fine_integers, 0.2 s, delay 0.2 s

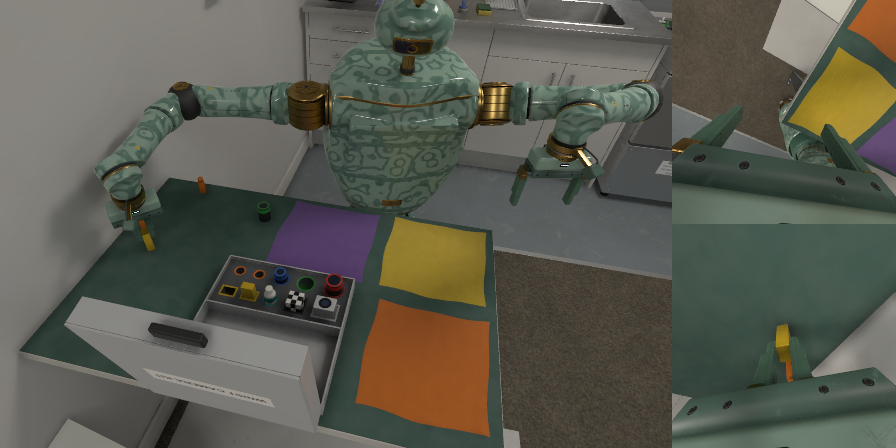R 340 -651 53, -13 -6 -99, 47 -88 0, 17. L 410 275 208, 0 0 -100, 0 -100 0, 110. Base. Camera 1104 -216 798, -73 4 -69, 4 100 1
33965,-65082,5295,30106,7488,-2170,1698,40998,27494,20788,-31397,-18,-53,11000,0,0,0

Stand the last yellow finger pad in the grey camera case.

34120,-65084,10569,30085,7497,-2160,34,41004,27489,20790,-31395,-17,-54,11000,19,-4,4
